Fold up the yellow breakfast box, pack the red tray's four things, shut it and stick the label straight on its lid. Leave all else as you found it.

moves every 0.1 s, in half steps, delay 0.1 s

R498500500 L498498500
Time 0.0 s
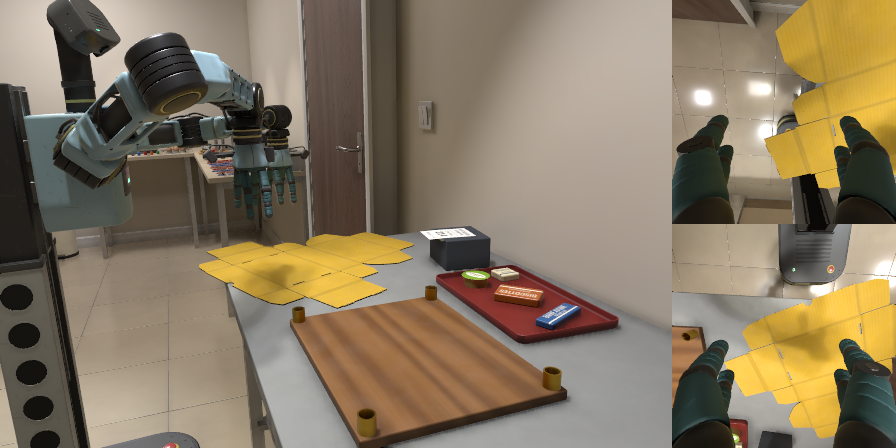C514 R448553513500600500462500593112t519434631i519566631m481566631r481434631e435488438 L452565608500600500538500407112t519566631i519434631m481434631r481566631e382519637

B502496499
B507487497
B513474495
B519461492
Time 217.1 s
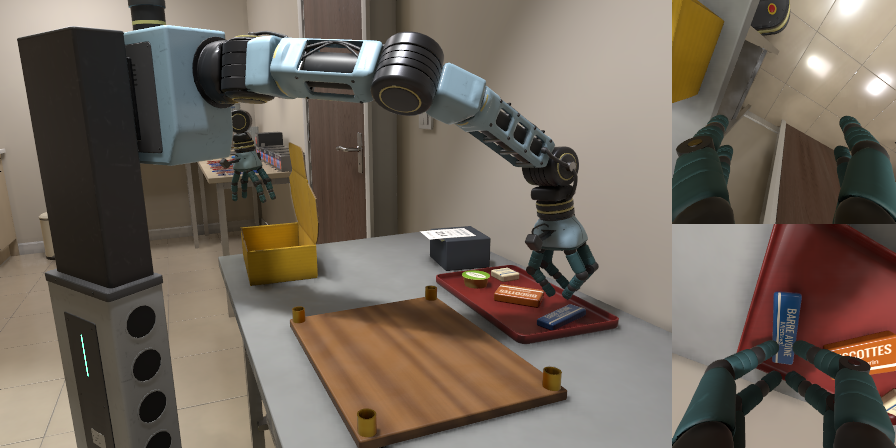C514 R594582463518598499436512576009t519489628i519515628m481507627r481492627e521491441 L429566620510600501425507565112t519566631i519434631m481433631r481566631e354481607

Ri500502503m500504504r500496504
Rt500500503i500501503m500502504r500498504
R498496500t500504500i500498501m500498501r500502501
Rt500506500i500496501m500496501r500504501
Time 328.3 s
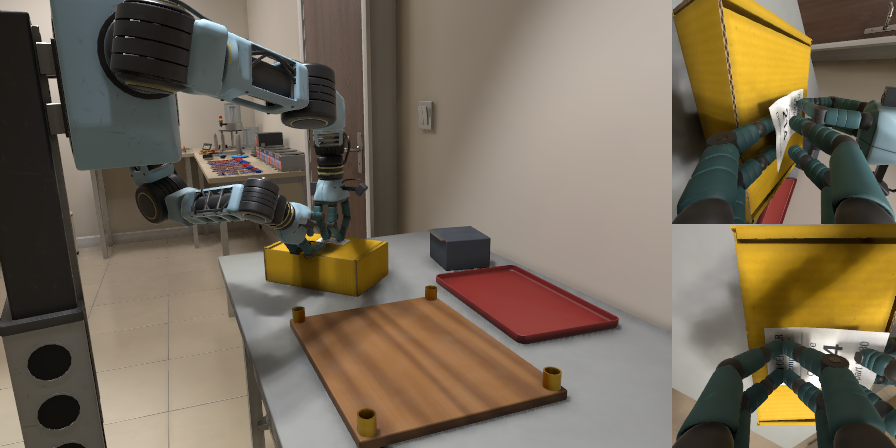C514 R490576536500600500452500412000t518493630i519504630m481504630r481493630e484498463 L481573518540555573526416548015t519515631i519483631m481485631r481515631e397549523

Lt500501500
hold
Li500499500
L498498498
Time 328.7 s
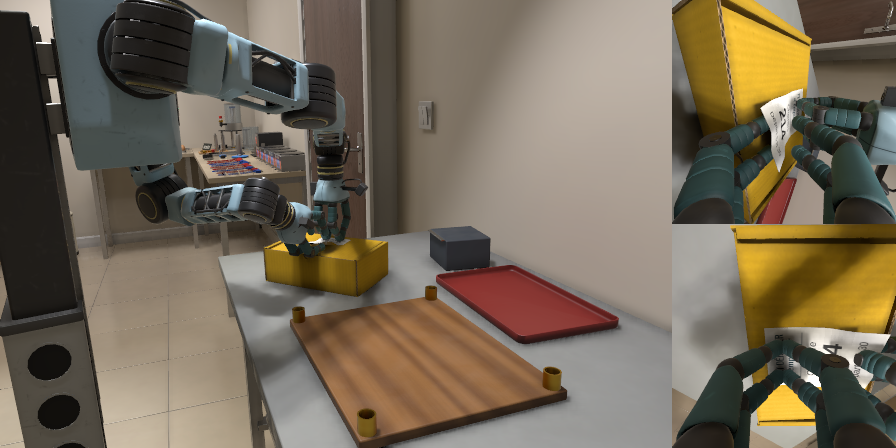C514 R490576536500600500452500412000t518494630i519504630m481504630r481493630e484498463 L481573518540555573526416548019t519516631i519480631m481484631r481516631e397549523

R500508498 Li500500501
L497496496
L491494487i500501500e493504485
L487492476i500502499e483506469
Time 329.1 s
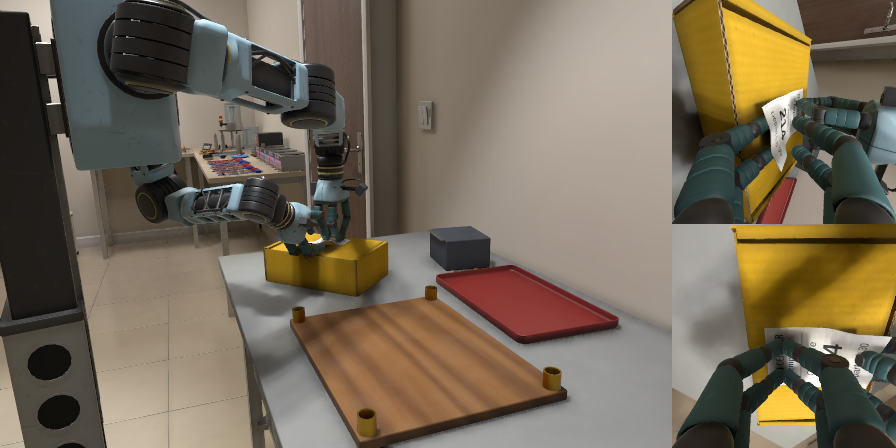C514 R490576536500600500452500412000t518494630i519504630m481504630r481494630e483498463 L480573518540555573526416548019t519516631i519480632m481484631r481516631e397549523

L481492467i500502499e474508454
R499508496i500482490m500482490 L475488456i500502499e470508443
Rr500517491 L469478447493500504500e463506430
L459468447484500509500i500502499e453502418
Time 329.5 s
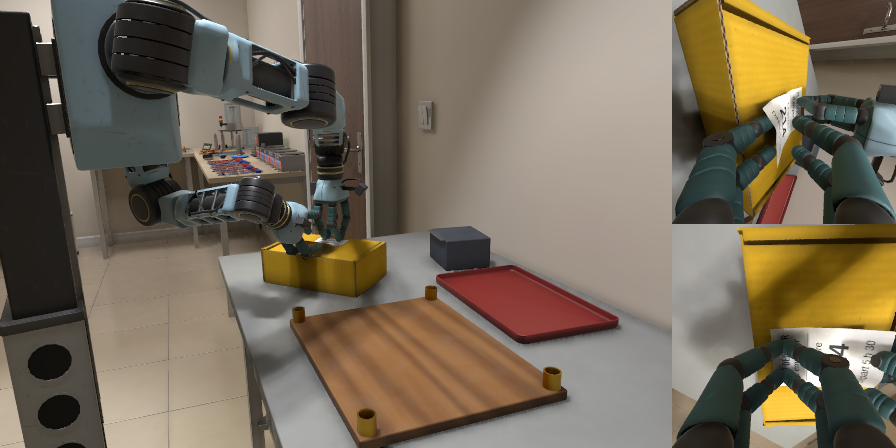C514 R490576536500600500452500412000t518494630i519504630m481504630r481494630e484498463 L478572514541555573527416548017t519516631i519483631m481484631r481516631e393550516

R499502494 L439466482475500515500e423498424
R498494492 L415468525469498519500e399496447
R498488490 L396472562467498519500e389494484
R496482489 L388476584467498519500e393490516
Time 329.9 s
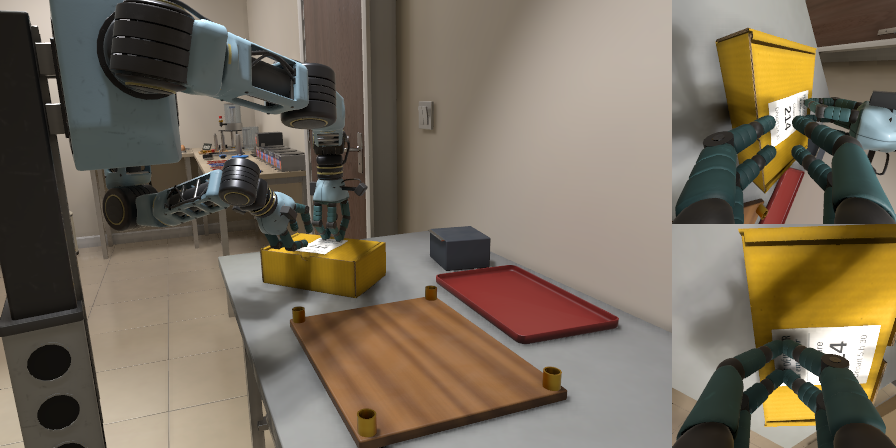C514 R490576535500600500452500412000t518494630i519504630m481504630r481494630e485498463 L469567511536567565533426559016t519516631i519484631m481484631r481516631e379550507

R489480484 L400478602473498516500e410488537
R485484475e529478480 L423484616480500512500e430488549
R481488467 L455492630487500509500
R480494461 L480500631491500506500
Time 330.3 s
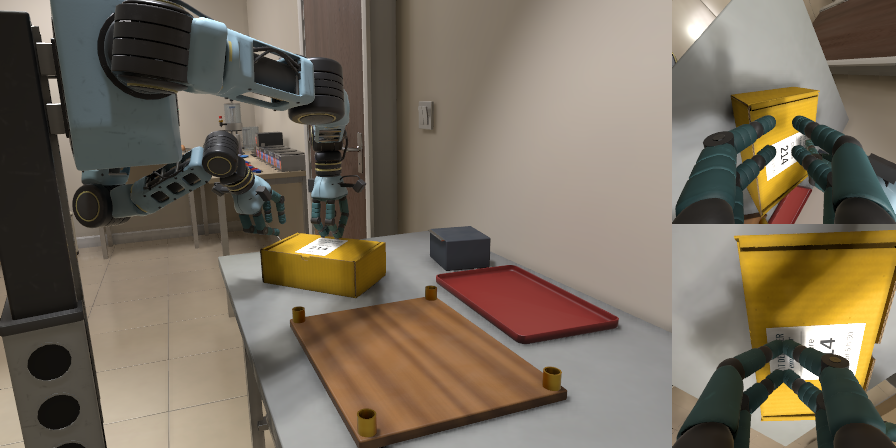C514 R488573533500600500452500412000t518494630i519504630m481504630r481494630e489495460 L454565526530579553538439569016t519516631i519484631m481484631r481516631e367548513

R485496468 L494500601
L498500560
R496498489t500505497i500491495m500491495r500509496 L499498525
Rt500501499i500497498m500497498r500502499
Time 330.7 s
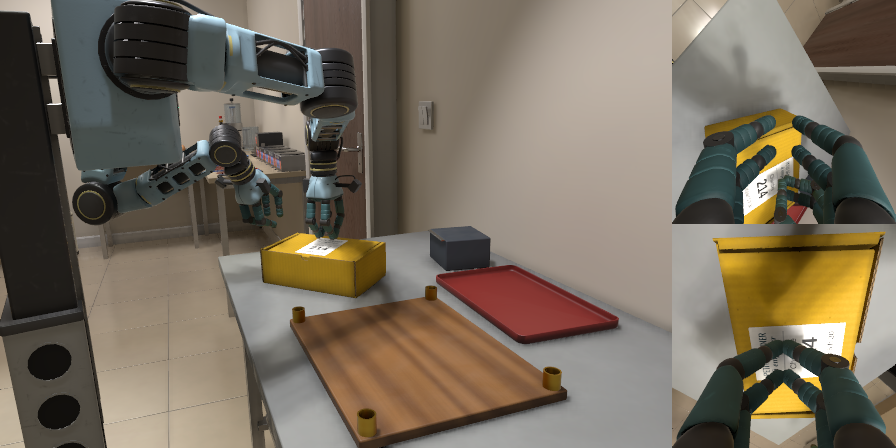C514 R486573529500600500452500412000t518494630i519504630m481504630r481494630e492493457 L453565541529581551539442571016t519516631i519484631m481484631r481516631e366548518

Ri500498499m500498499
Rt500501500r500502499
hold
Rm500497498
Rt500502499i500497498 L499500496
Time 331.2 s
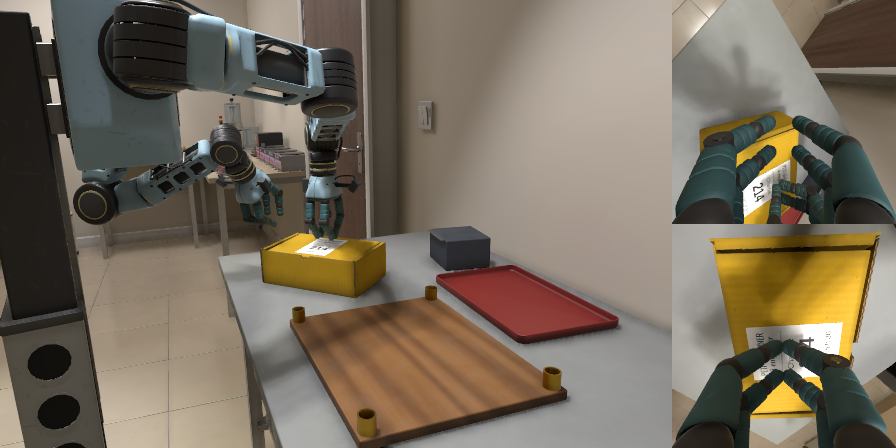C514 R486573529500600500452500412000t518492630i519506630m481506630r481492630e492493457 L453565542529581551539441571016t519516631i519484631m481484631r481516631e366548518

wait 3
R491508487500498500500 L500500498
R485518478500496500500
R485526477
R491526484
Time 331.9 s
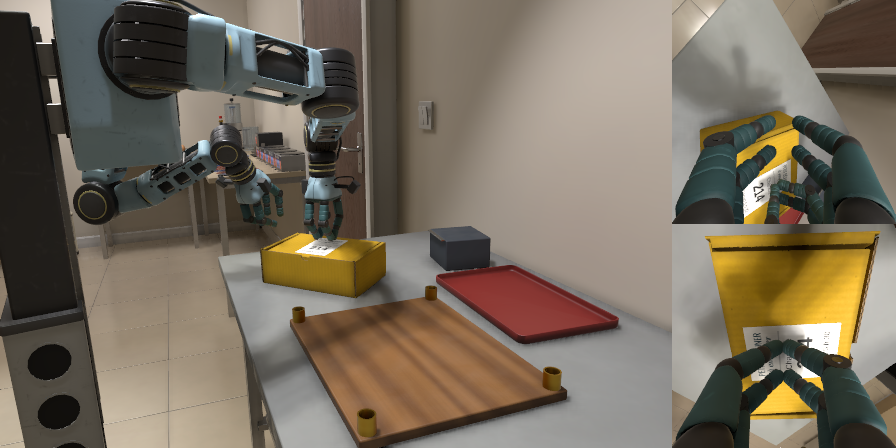C514 R485574527500600500453500412000t518492630i519506630m481506630r481492630e493494455 L453565542529581551539442571016t519516631i519484631m481484631r481516631e366548518

R494518491
R497508495
R491490487t500504499i500493498m500493498r500506498
R487476476t500509496i500486493m500486493r500513494
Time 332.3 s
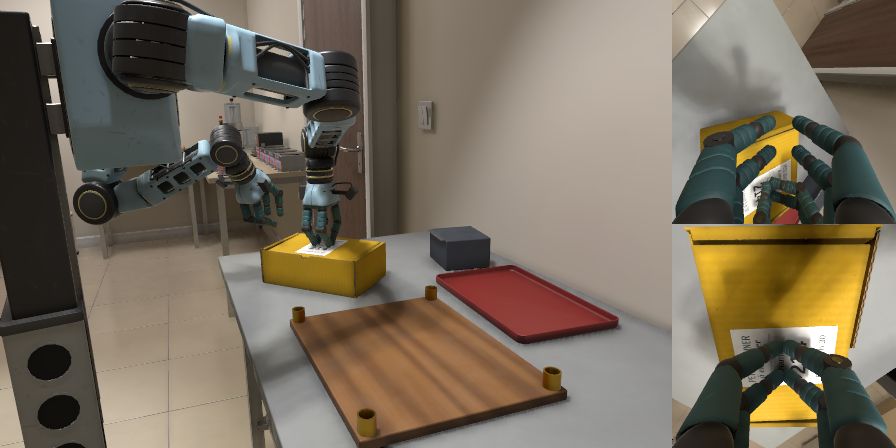C514 R484576526500600500453500412000t518492630i519506630m481506630r481493630e493495455 L453565542529581551539441571016t519516631i519484631m481484631r481516631e366548518

R478478460t500512494i500482490m500482490r500518491
R473488448m500482490
R476510452t500511495
R483524467t500511495i500482490e509502486
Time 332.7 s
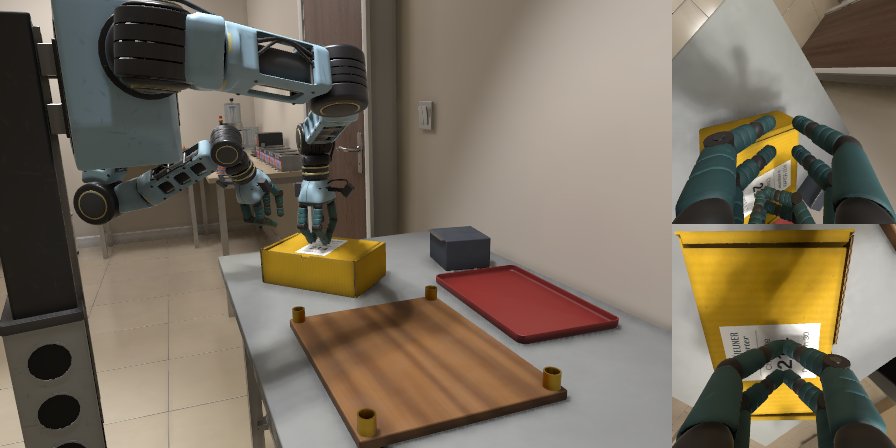C514 R481574521500600500453500412000t518494630i519504630m481504630r481494630e497492450 L453565542529581551539442571016t519516631i519484631m481484631r481516631e366548518

R490524482
hold
Rt500508496i500486493m500486493r500513493
R497506496t500511495i500483490m500483490r500517491
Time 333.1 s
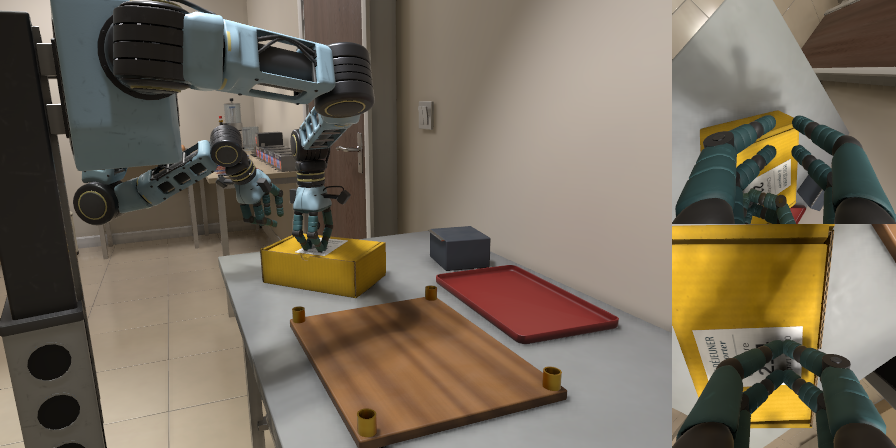C514 R480577518500600500453500412000t518494630i519504630m481504630r481494630e498492449 L453565542529581551539441571016t519516631i519484631m481484631r481516631e366548518

Ri500482490m500482490
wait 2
R499478496t500508496i500486492m500486492r500514493 Lt500512500i500488500m500488500r500512500
R507452493500500500500t500496499i500501498m500500498r500500498 L498498502
R536436478505500497500t500483501i500518501m500518501r500484501 L500500512t500510500
R569438459511500494500t500479501i500524501m500523501r500478501 L500500522498498500500m500495500
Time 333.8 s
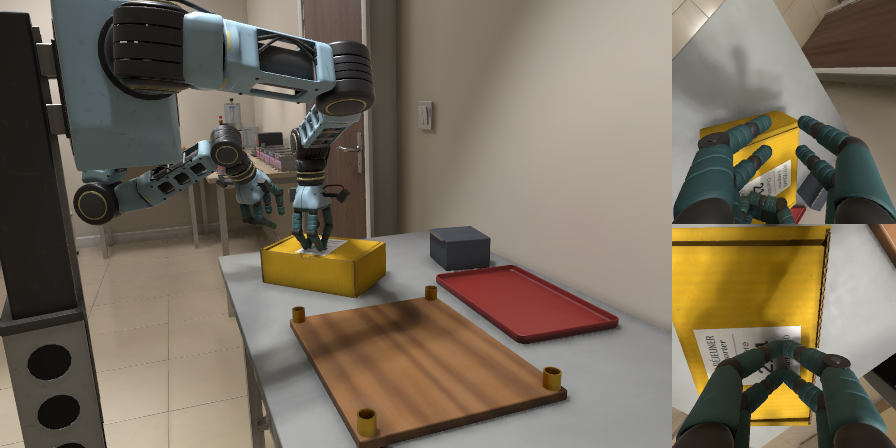C514 R480573517500600500453500412000t518491629i519505629m481506630r481493629e499490447 L453565542529581551539442571035t519526631i519475631m481475631r481525631e366548519

R596452442514500491500i500521502 L500500533496498503500
R613462432514500491500t500492501e546464395 L499498537
R619466431516500491500e540468394 L496498542496500503500e506500511
R620468429516500491500e531472392 L493496544496498503500e504500511
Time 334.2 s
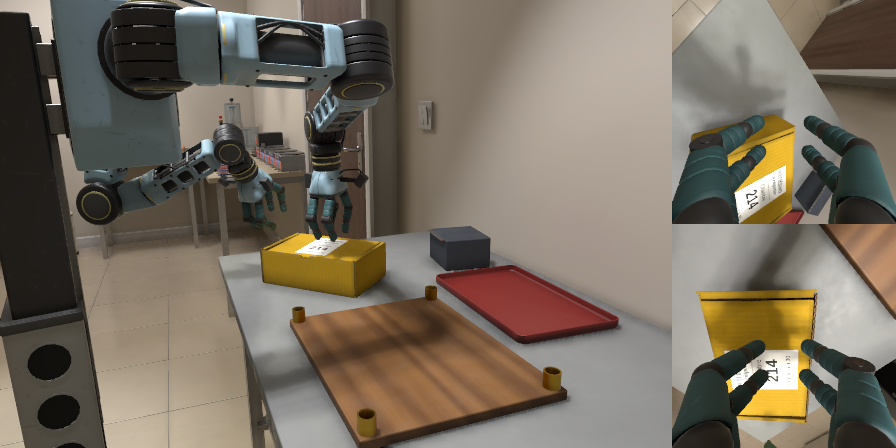C514 R495566509504600507453508412038t518472631i519527631m481527631r481472631e507484433 L453565547527582550539443572040t519528631i519472631m481472631r481528631e367548520

R621468431516500491500m500501500e523478391 L489494547496498503500e505502513
R620470429516500491500e517484392 L487490546496498503500e505500515
R622470428516500491500e510488398 L485490546496498503500e501498516
R615472432516500491500e503492405 L482488544496498503500e501498516
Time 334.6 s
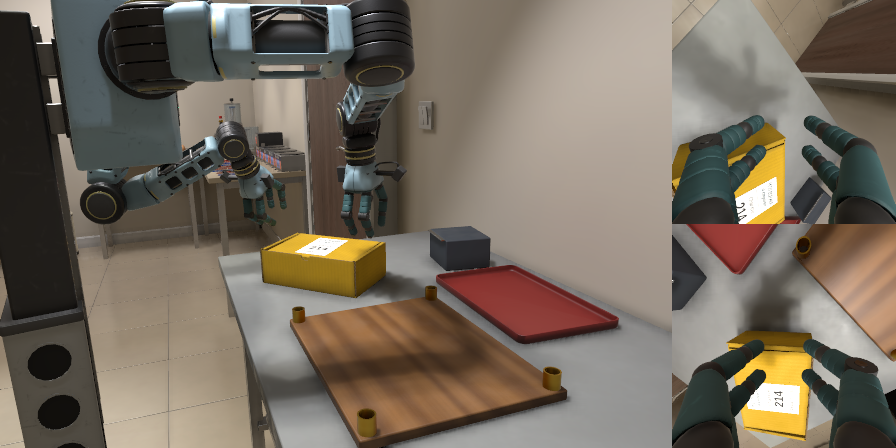C514 R513561499509598517454519413040t518472631i519528631m481528631r481471631e510481416 L452565554526584548540445574040t519528631i519472631m481472631r481528631e367548522

R586478450 L486490531e500500512
R549486470 L489494518498500500500
hold
hold
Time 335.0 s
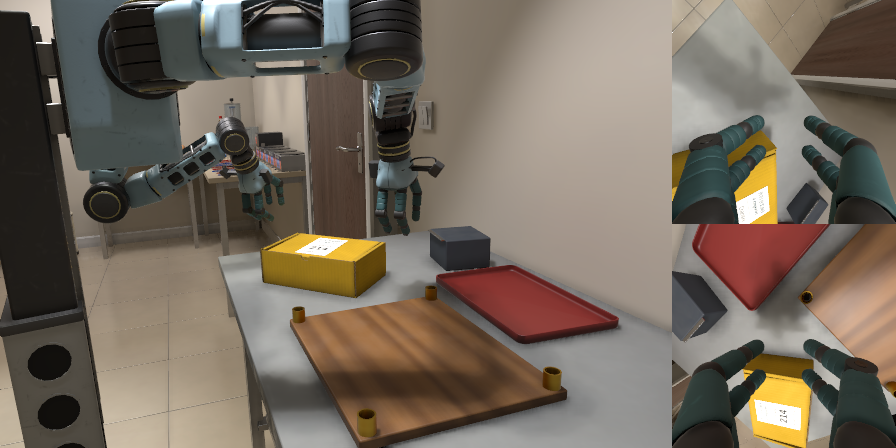C514 R526558492512597523455526415040t518472631i519528631m481528631r481471631e510481407 L450563559525585547540447575040t519528631i519472631m481472631r481528631e367548524

hold
hold
hold
hold
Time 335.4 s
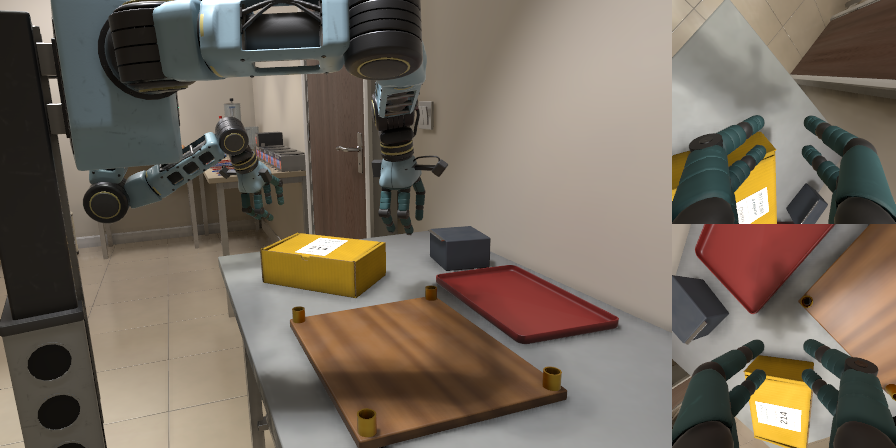C514 R527558492512597522455526415040t518472631i519528631m481528631r481471631e510481407 L450563559525585547540447575040t519528631i519472631m481472631r481528631e367548524

hold
hold
hold
hold
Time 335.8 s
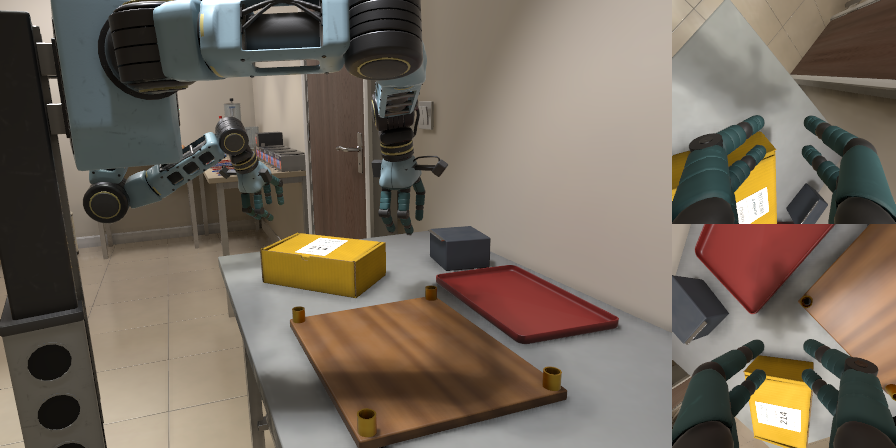C514 R527558492512597522455526415040t518472631i519528631m481528631r481471631e510481407 L450563559525585547540447575040t519528631i519472631m481472631r481528631e367548524

hold
hold
hold
hold
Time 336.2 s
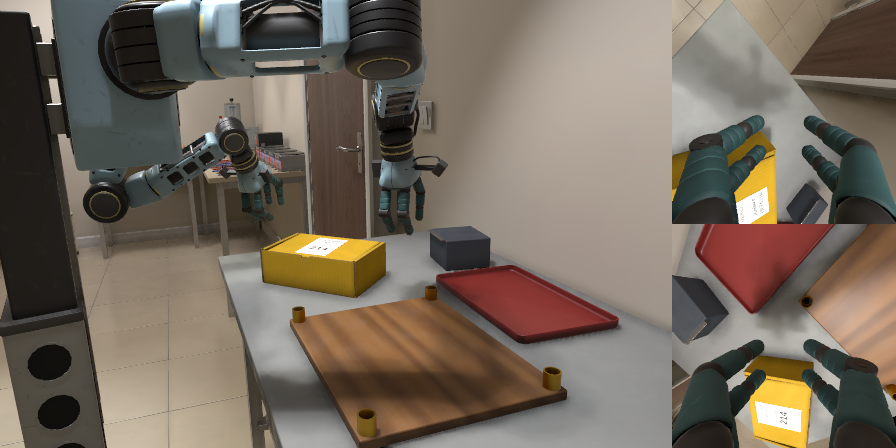C514 R527558492512597522455526415040t518472631i519528631m481528631r481471631e510481407 L450563559525585547540447575040t519528631i519472631m481472631r481528631e367548524

done
